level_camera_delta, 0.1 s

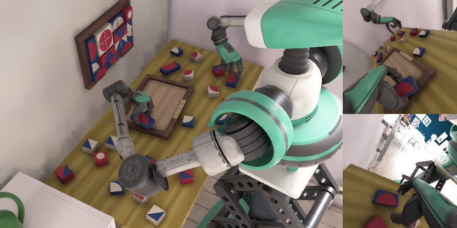R 258 982 1209, -1 100 -1, 72 0 -70, 56, tips 15 12 124, 24 82 126, 6 83 125, -10 40 66, -21 39 59. L -95 984 942, 0 100 0, -60 0 -80, 39, tips 15 -19 124, 24 -72 125, 6 -72 125, -10 -42 56, -22 -42 51. Base. Camera 1045, 1 72 70, 100 -1 0

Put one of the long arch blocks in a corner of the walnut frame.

R516504504500473500500t500500500i500500500m500500500r500500500l501500500 L476503525501478501485t501486497i499507499m500506498r500500500l501501500 B500500500
